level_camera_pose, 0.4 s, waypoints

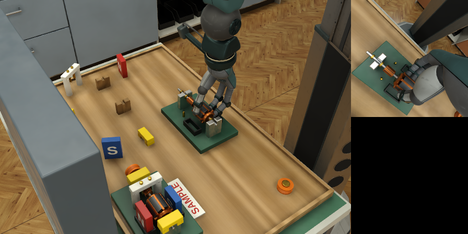R 61 597 656, -44 85 -29, 70 53 49, 33, tips 15 23 124, 21 71 125, 4 71 126. Base. Camera 665, -1 69 73, 100 1 0
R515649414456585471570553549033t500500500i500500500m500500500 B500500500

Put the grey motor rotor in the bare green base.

R515649414456585471570553548046t500492500i500508500m500507500
